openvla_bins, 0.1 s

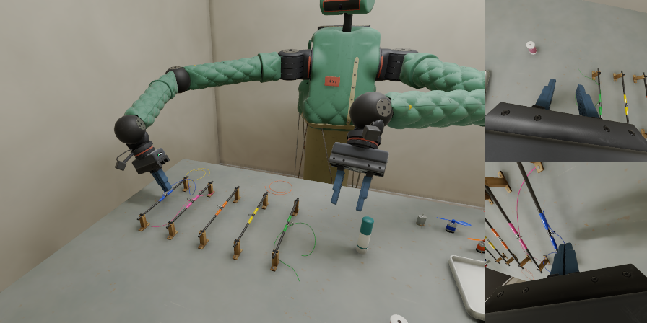R -243 82 885, 44 85 28, -79 23 57, 1. L 223 87 591, -30 95 -12, -86 -21 47, 40. Camera 1304, -2 -90 -44

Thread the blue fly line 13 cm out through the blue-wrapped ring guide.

127 129 126 127 129 126 12 128 128 128 128 128 128 93
